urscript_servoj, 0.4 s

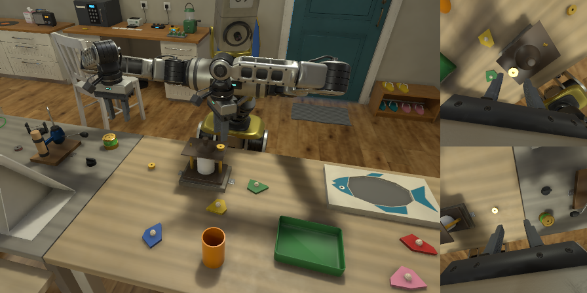R joints 114 70 -85 116 -70 110 -131, 346 -303 206, 0 0 -100, 1 -100 0, 42. L joints 117 23 -90 108 -63 92 -149, 344 36 195, 0 -1 -100, -81 -59 0, 43. Torso joints 354. Base. Camera 1050 196 659, -79 -18 -58, -23 97 1
servoj([1.9866, 1.2242, -1.4857, 2.0225, -1.2201, 1.9284, -2.2827]) # right
rq_move(157) # right
servoj([2.0395, 0.4085, -1.5775, 1.8842, -1.1078, 1.6026, -2.6036]) # left
rq_move(154) # left
set_torso([0.354])
set_base([0.000, 0.000, 0.0000])

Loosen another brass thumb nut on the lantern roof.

servoj([1.9855, 1.2244, -1.4863, 2.0233, -1.2210, 1.9272, -2.2826]) # right
servoj([1.9781, 0.4166, -1.6182, 1.9417, -1.1829, 1.5430, -2.5748]) # left
rq_move(175) # left
set_base([0.000, 0.000, -0.0002])
